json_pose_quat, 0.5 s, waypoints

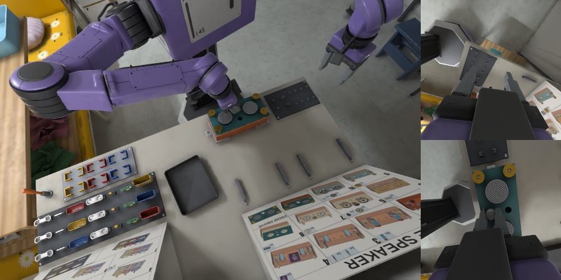R 356 -90 85, 7 30 -95, 97 -22 1, 21. L 466 198 141, 0 0 -100, 100 5 0, 63. Base. Camera 643 -291 685, -36 11 -93, 54 83 -11
{"right": {"position": [0.356, -0.090, 0.085], "rotation": [0.095, -0.772, -0.616, -0.124], "gripper": 0.021}, "left": {"position": [0.466, 0.198, 0.141], "rotation": [0.000, -0.691, -0.723, 0.001], "gripper": 0.063}, "base": [0.000, 0.000, 0.000]}

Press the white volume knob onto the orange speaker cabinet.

{"right": {"position": [0.356, -0.090, 0.074], "gripper": 0.000}}
